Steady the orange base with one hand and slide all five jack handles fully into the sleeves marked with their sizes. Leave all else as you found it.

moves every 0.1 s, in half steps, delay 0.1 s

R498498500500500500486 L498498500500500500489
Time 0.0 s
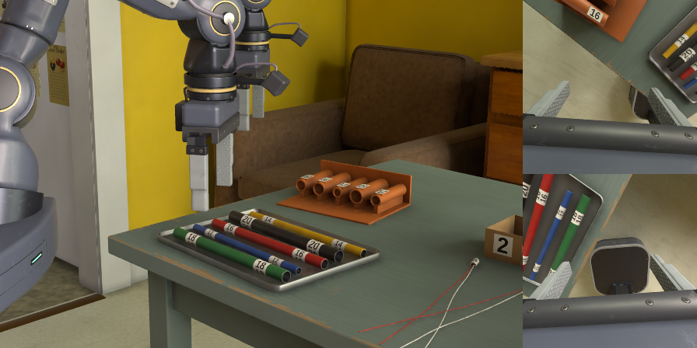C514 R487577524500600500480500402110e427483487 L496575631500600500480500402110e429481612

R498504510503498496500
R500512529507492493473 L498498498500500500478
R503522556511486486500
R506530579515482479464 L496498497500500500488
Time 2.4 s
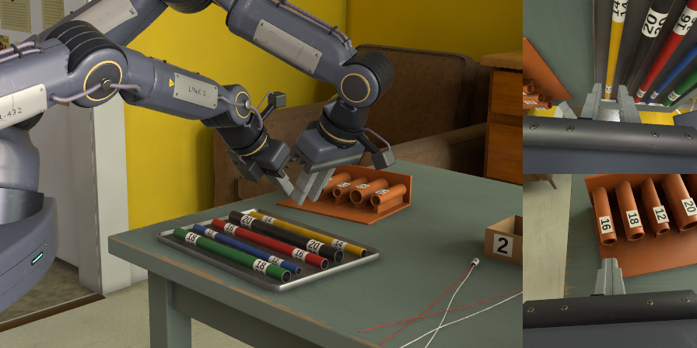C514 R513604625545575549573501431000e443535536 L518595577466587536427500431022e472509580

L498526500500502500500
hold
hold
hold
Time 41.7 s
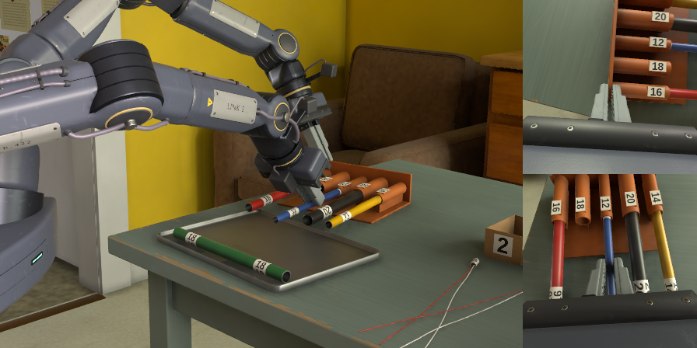C514 R525603605538574555582500443011e459538509 L532598650541587472443500418005e443511640

R519496526
R512496519
R507498514
R505498507
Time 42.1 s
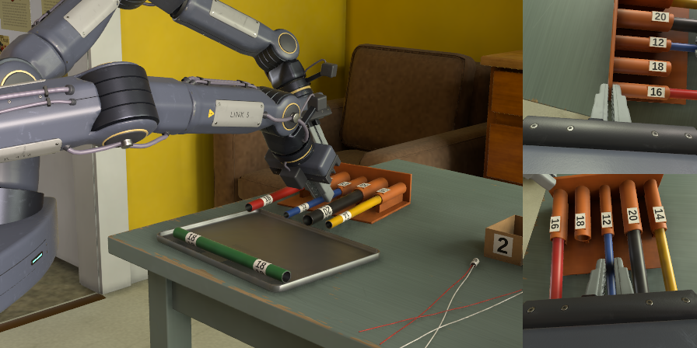C514 R529603611538574555582500443011e456546518 L532598650541587472443500418005e443511640

hold
hold
hold
R500498502502500498510
hold
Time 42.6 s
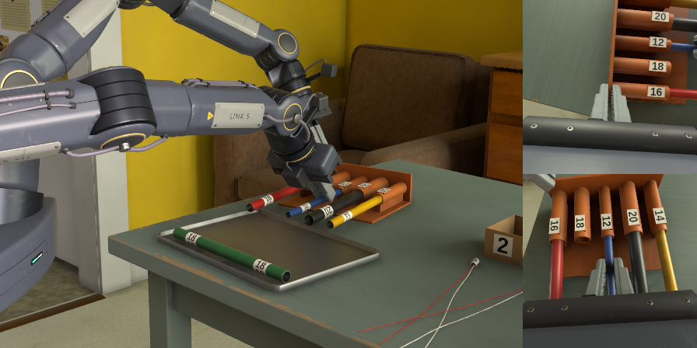C514 R529603611538574555582500443011e456547520 L532598650541587472443500418005e443511640

hold
hold
R496498499500500500500
R496498497
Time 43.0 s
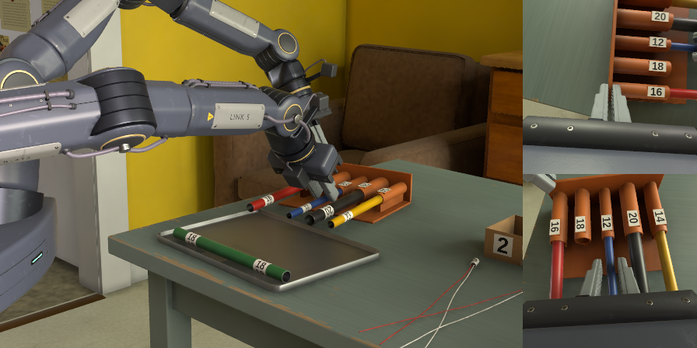C514 R530603612539574556582500443021e455548521 L532598651541587472443500418005e443511640

R497486495
R497470495500502500500
R489462485499512506500
R474470468495526513500e502444478
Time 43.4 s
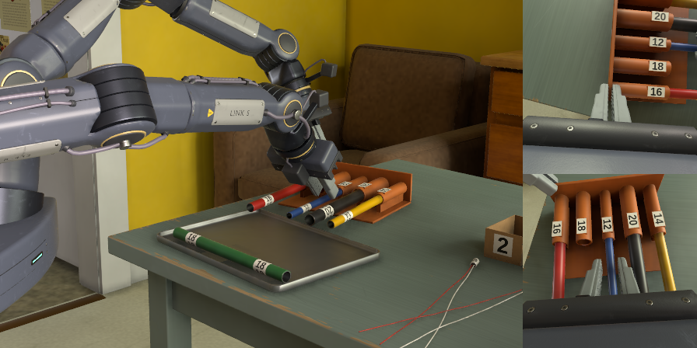C514 R530600611539574555582500443021e456546520 L532598650541587472443500418005e443511640

R464482448492542517500e500428471
R458490436490550518500
R455492432490556516504
R453494429491560514500
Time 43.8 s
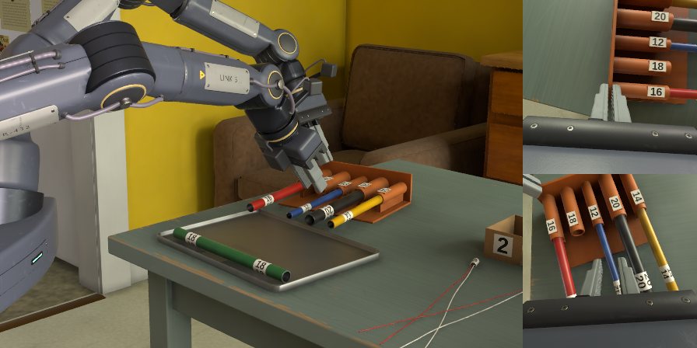C514 R523596602543580541564505423021e455531515 L532598650541587472443500418005e443511640

R453496429491560513500
R453498431492560511500
R453498431491560506500
R451498433491560504500
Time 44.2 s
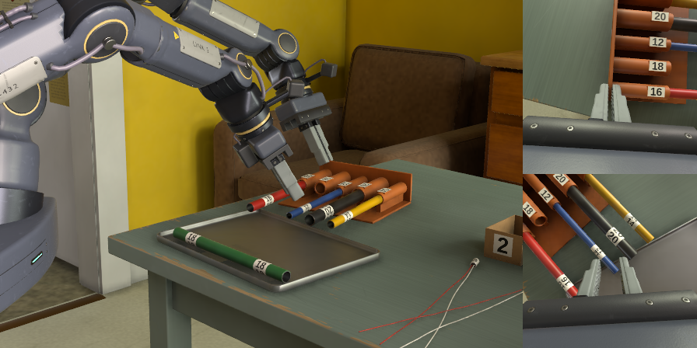C514 R514595588548586516525504403025e449516515 L532598650541587472443500418005e443511640

R451498433492560500500
R451500433493560496500e472476519
R451500433493560494500
R449502430492562490500
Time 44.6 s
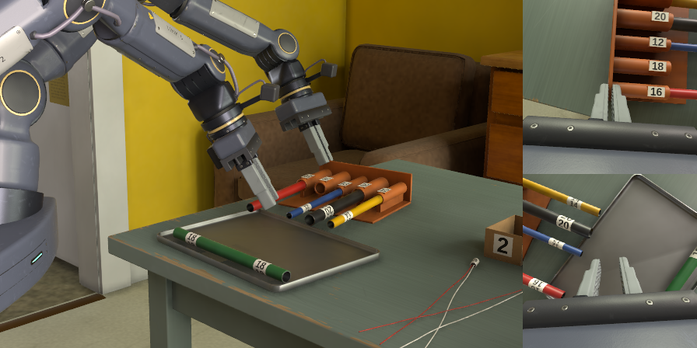C514 R505595574549587490483499401025e442508519 L532598650541587472443500418005e443511640

R452502435492558488500
R453504439493554486500
R460504447493546486500
R467508454495538487500
